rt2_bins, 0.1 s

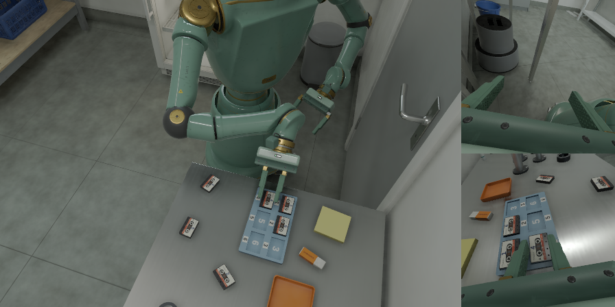R 601 -272 824, 59 -59 -54, -71 -71 0, 32. L 318 61 665, 24 -83 -51, -95 -30 4, 110. Camera 959 -561 1610, -54 27 -80, 46 89 -1

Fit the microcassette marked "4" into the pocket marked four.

0 128 128 128 128 128 128 155 128 128 128 128 128 128 0
